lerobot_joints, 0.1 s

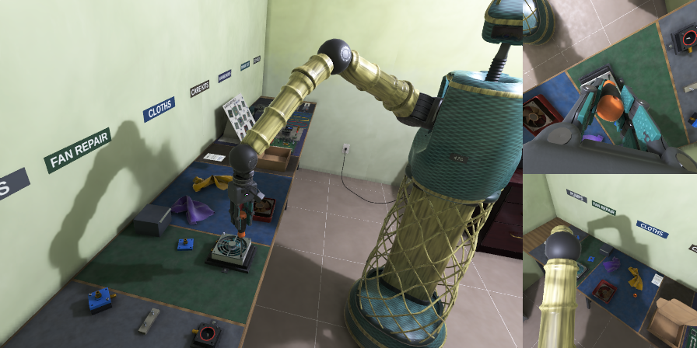R joints 122 27 4 70 -22 -52 103, 877 -516 232, 0 0 -100, 94 -34 0, 31. Torso joints 820. Base. Camera 1503 0 858, -71 -51 -48, -60 79 6
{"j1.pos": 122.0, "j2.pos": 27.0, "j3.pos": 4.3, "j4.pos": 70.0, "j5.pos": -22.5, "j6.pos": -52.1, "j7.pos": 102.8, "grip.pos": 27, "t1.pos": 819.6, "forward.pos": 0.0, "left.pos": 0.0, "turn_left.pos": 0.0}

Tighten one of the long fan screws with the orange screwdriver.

{"j1.pos": 122.3, "j2.pos": 27.0, "j3.pos": 4.4, "j4.pos": 70.1, "j5.pos": -22.7, "j6.pos": -52.3, "j7.pos": 101.8, "grip.pos": 0, "t1.pos": 819.5, "forward.pos": -0.1, "left.pos": 0.0, "turn_left.pos": 0.0}
